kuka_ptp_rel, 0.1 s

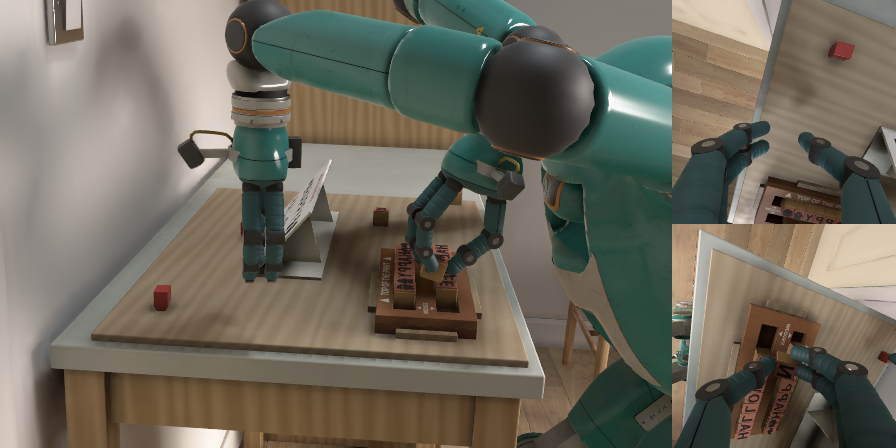R joints 154 8 -87 89 101 -84 100, 357 201 83, 33 -5 -94, 93 20 32, 17, tips 0 -17 145, 12 15 146, -12 19 146. L joints 123 72 -77 93 -78 94 -35, 559 224 88, 0 0 -100, 9 -100 0, 31, tips 0 24 146, 12 -23 147, -12 -24 147. Torso joints 321. Base. Camera 559 1097 382, -9 -96 -28, -100 8 3

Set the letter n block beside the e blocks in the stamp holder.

R: PTP_REL {A1 0.24, A2 -0.80, A3 0.07, A4 -0.36, A5 0.08, A6 -0.14, A7 1.00}
R: GRIP(2.5)
L: PTP_REL {A1 -0.01, A2 0.05, A3 0.01, A4 0.03, A5 0.01, A6 -0.02, A7 -0.03}
